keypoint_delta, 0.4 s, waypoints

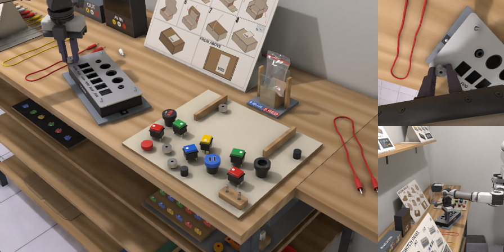R -366 670 1240, -1 100 0, 99 0 -16, 22. Base. Camera 736, -2 60 80, 100 4 0

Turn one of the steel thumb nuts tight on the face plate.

R500500500489500502511500498 B500500500
